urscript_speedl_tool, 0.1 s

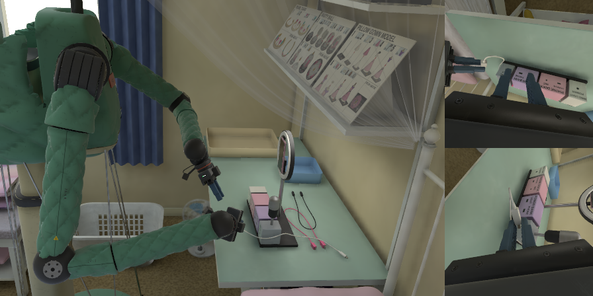R 106 849 1253, 35 51 78, 25 -86 45, 11. L 32 812 1386, 51 81 -28, 17 23 96, 30. Base. Camera 959, 2 40 92, 100 -5 0

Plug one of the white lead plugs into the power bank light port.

speedl(in_tool([0.159, 0.055, 0.078, -0.23, 0.21, -0.23]), a=5) # right
rq_move(255) # right
speedl(in_tool([0.024, -0.067, 0.019, 0.64, 0.04, 0.00]), a=5) # left
rq_move(186) # left
set_base([0.000, 0.000, 0.00])
